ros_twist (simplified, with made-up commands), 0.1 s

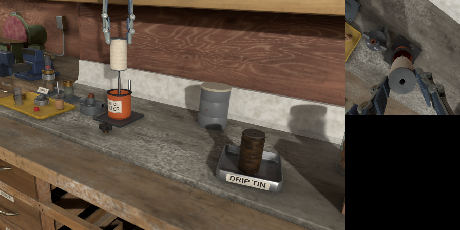R 557 347 261, 0 0 -100, 97 -25 0, 49. Base. Camera 197 -452 342, 55 76 -35, 82 -57 6

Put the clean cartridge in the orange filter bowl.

twist: {linear: {x: 0.001, y: 0.000, z: -0.063}, angular: {x: 0.00, y: 0.00, z: 0.00}}
gripper: {position: 0.039}
cmd_vel: {linear: {x: 0.000, y: 0.000}, angular: {z: 0.00}}
